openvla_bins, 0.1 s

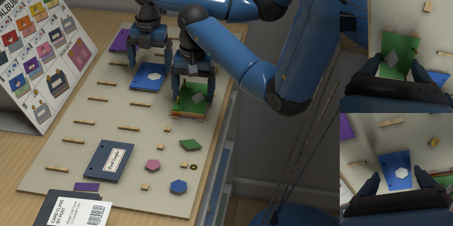R -55 -138 1604, 2 79 61, 97 13 -20, 94. L 62 -49 1502, 3 79 61, -97 -12 20, 83. Base. Camera 918, -2 -79 -61

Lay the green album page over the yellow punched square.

128 128 128 128 128 128 255 128 128 128 128 128 128 255 128 128 128
